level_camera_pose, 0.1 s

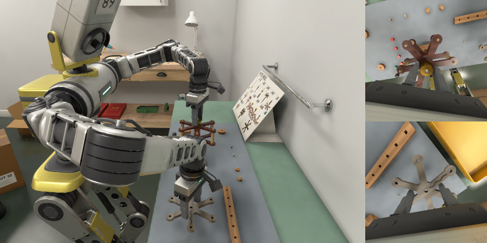R 26 542 522, 0 100 0, -54 0 -84, 62. L 57 406 833, 0 100 0, -45 0 -90, 36. Base. Camera 1386, 0 44 90, 100 0 0
R506635380500600500446500416062 L514601458500600500455500410036 B500500500

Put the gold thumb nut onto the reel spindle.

R506635381500600500446500416058 L514601458500600500502500400036
